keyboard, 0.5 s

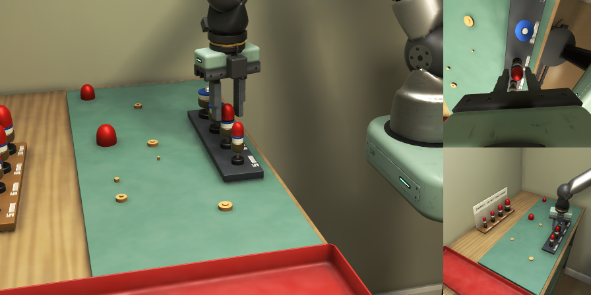R 8 476 1220, 0 100 0, 88 0 48, 35. Camera 1435, 0 41 91, 100 1 0

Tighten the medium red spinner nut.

> q39 x30
